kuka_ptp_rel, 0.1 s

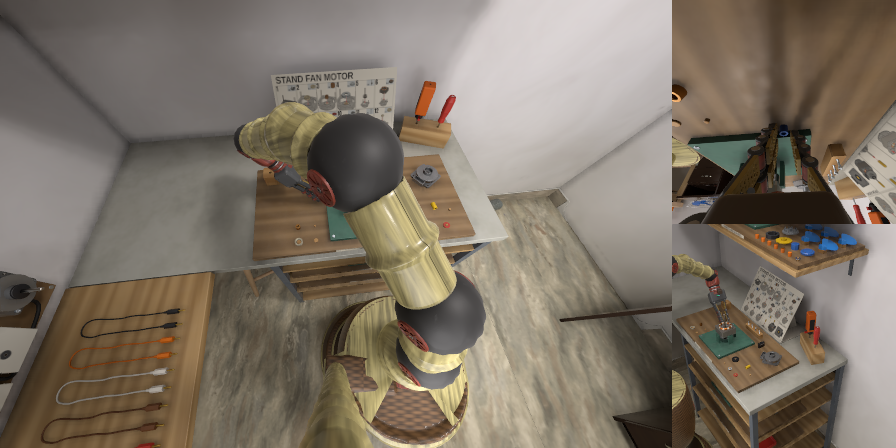R joints -43 20 23 82 -27 80 -41, 499 267 48, 4 -58 -81, 100 8 -1, 20. Torso joints 24. Camera 41 198 677, 47 1 -88, 3 -100 0

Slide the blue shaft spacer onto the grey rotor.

PTP_REL {A1 0.00, A2 0.14, A3 -0.01, A4 -0.09, A5 0.06, A6 0.05, A7 -0.01}
GRIP(9.9)
